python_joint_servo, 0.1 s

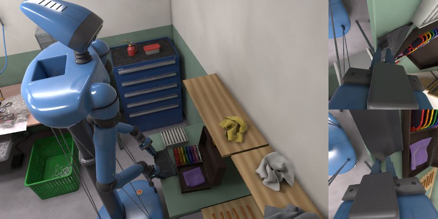R joints -45 -27 87 -30 -35 -21, 283 -102 36, 53 12 -84, 85 -8 52, 18. L joints 5 -28 80 62 -40 24, 270 105 34, 47 -53 -71, 81 -8 59, 16. Torso joints 841. Base. Camera 201 -1064 1463, 12 75 -66, 97 -24 -9
right.servo_j([-0.793, -0.480, 1.524, -0.528, -0.614, -0.366])
right.gripper.move(0.018)
left.servo_j([0.082, -0.497, 1.400, 1.086, -0.691, 0.424])
left.gripper.move(0.016)
torso.move(0.841)
base.move(0.000, 0.000, 0.000)

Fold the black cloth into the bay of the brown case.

right.servo_j([-0.823, -0.524, 1.596, -0.525, -0.652, -0.351])
left.servo_j([0.033, -0.551, 1.537, 0.866, -0.688, 0.703])
